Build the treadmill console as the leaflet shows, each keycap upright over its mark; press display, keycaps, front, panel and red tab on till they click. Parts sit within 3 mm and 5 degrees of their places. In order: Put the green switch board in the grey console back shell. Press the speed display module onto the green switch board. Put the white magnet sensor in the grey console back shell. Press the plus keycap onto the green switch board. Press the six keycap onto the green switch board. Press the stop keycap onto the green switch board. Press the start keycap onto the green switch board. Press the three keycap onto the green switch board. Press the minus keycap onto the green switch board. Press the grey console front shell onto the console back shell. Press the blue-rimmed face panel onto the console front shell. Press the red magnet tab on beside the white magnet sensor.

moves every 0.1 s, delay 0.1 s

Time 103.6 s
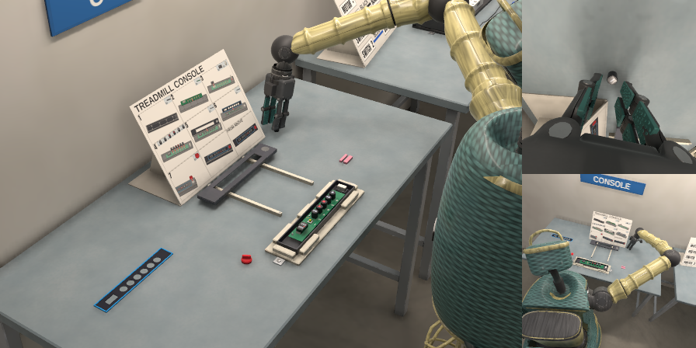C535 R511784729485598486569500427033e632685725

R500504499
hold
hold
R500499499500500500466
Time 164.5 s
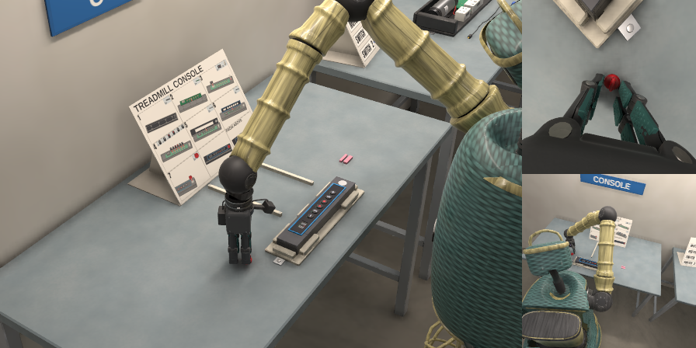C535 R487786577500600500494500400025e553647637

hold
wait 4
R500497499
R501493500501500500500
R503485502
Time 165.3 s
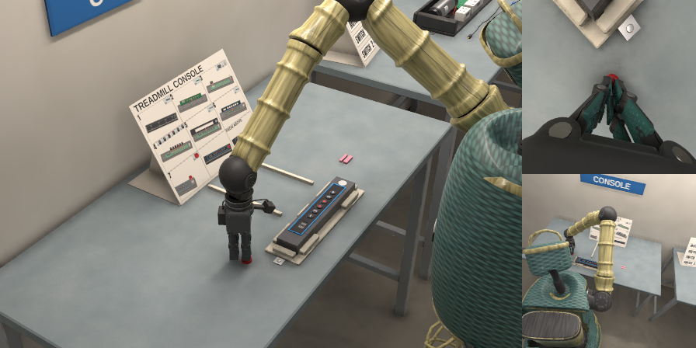C535 R487786577500600500494500400005e554647637

R506477504500498500500e513490512
R511470511500494500500e520487522
R518468518500490500500
R528469526500486499500
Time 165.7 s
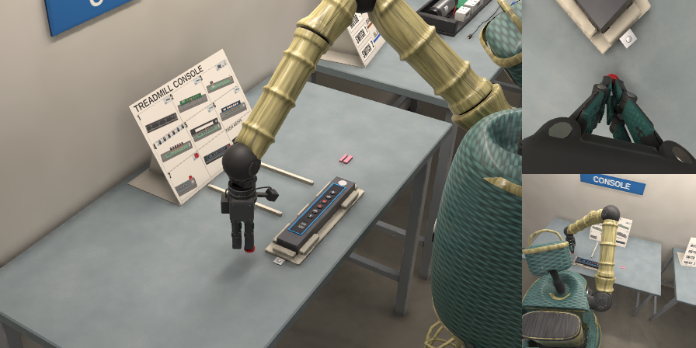C535 R490777580499600501498501400005e560642642

R536472532500482499500e539488545
R542479539500478499500e543494553
R547487545500475499500e546499556
R549493546500474499500e548504556
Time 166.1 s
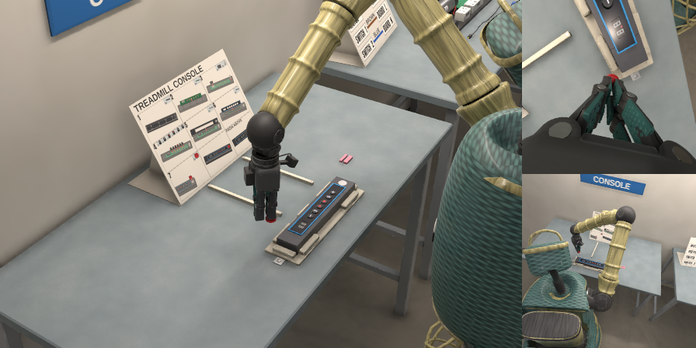C535 R505765593499600500525501403005e577637660

R549496546500474499500e550508555
R549499546501475499500e552513553
R548501546501476499500e553517551
R545504542501478499500e551520545
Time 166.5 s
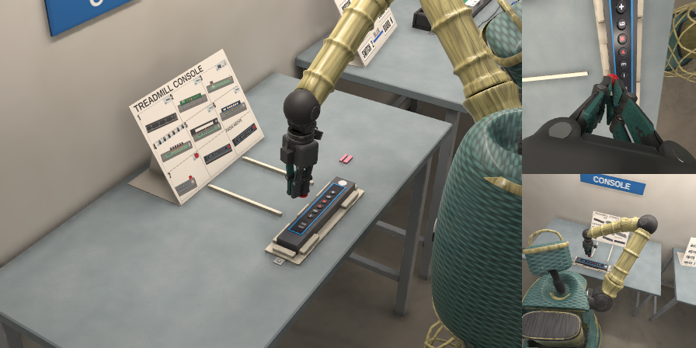C535 R526762614499600500559501420005e600640685

R541507538501481499500e548521539
R534510531501485499500e540520531
R527511525501490499500e531518523
R520512518501494499500e521514516
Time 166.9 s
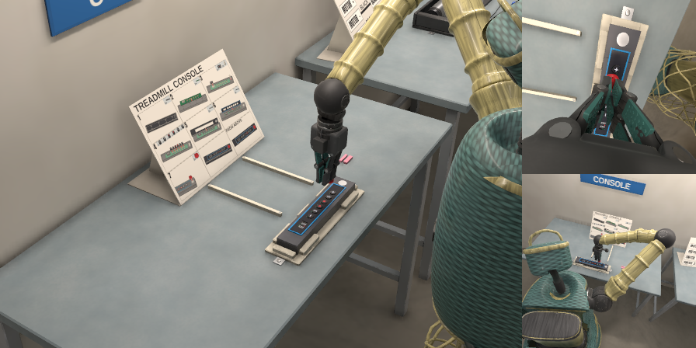C535 R544765630499600500580501440005e621649703

R514512512500497499500
R508510507
R504507504
R501505501
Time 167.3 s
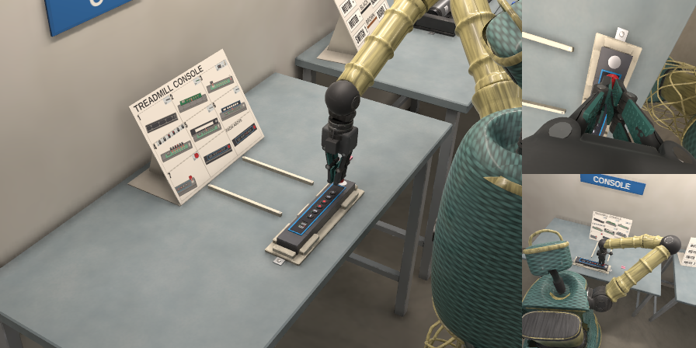C535 R551770636500600500583500445005e628654708

R500503500
R500501500501499500500
hold
R500499499500500500500
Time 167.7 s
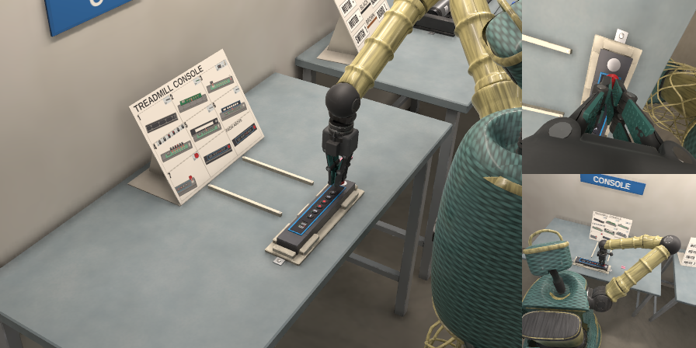C535 R551772637500600500583500445005e628655708

hold
hold
R501501502
R502502505
R504503509
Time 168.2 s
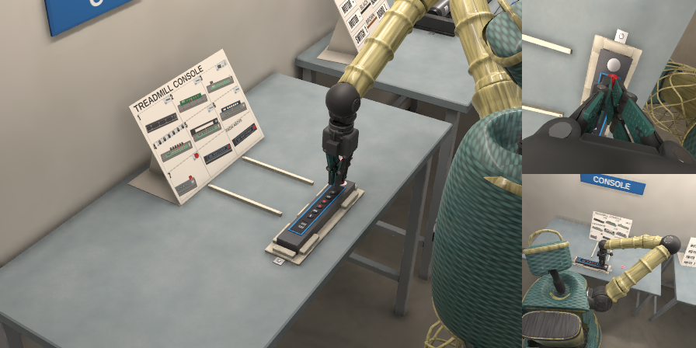C535 R552772637500600500583500445005e629655709

R506503511
R505503509
R503503506500500500500
R502504503
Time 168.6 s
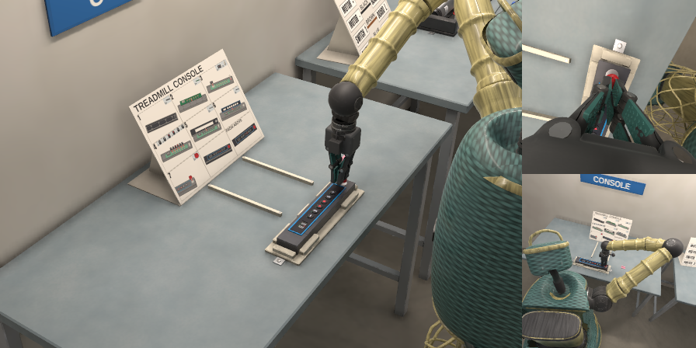C535 R554773642500600500583500445005e633658711

R501504501
R500504500
R500504500e499505503
R500504500e499505503
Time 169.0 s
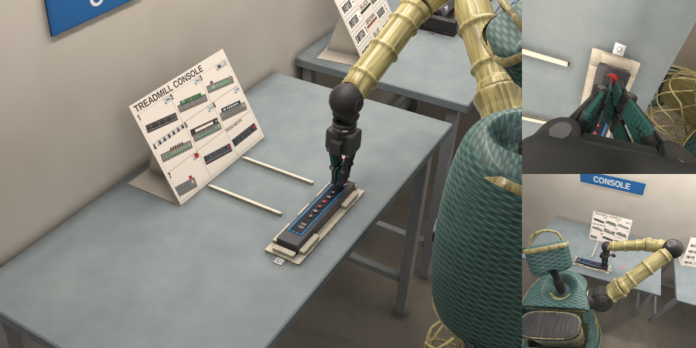C535 R554775642500600500584500445005e633658711

R500503500
R500502499
hold
R500500499
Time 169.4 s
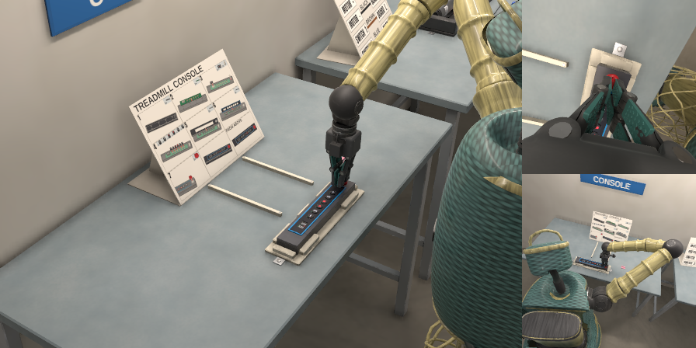C535 R554776642500600500583500445005e632659712

R499499499
hold
hold
hold
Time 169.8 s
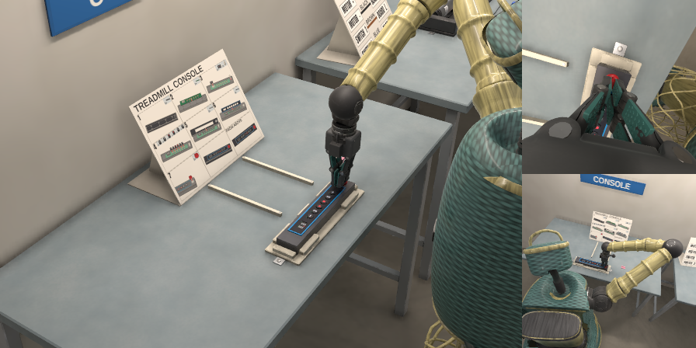C535 R554776642500600500583500445005e632659712

R500499500
hold
R501499500
R501499500500500500520
R500498500
hold
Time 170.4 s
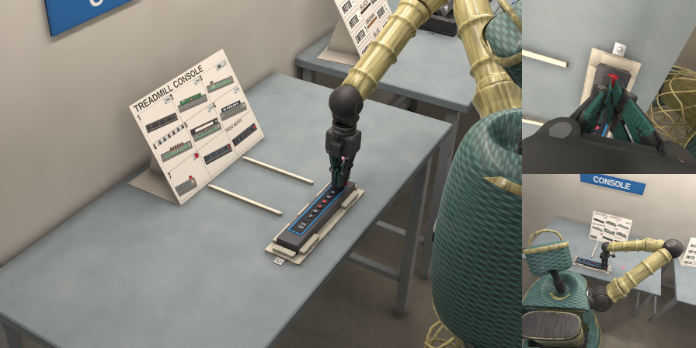C535 R554776642500600500583500445005e632659712

hold
hold
hold
hold
R500490499500500500540
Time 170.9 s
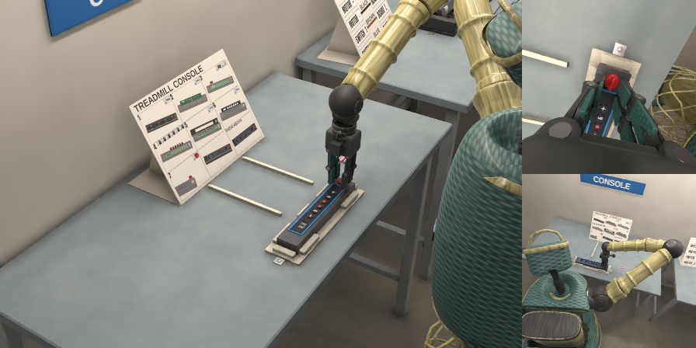C535 R554776642500600500583500445026e633659712

R500478499500500500540
R502465496500500500540e519492497
R503457491500500500535e520490495
R505454485e517485492
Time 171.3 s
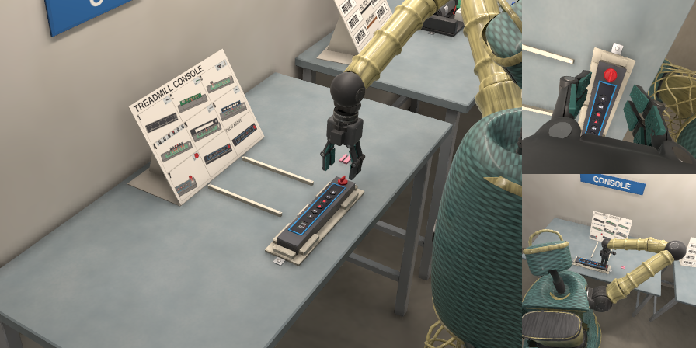C535 R555764641500600500583500445071e638657711

R506455482e514482489
R507461481e510489493
R507469483e505502501
R505478488e501504502
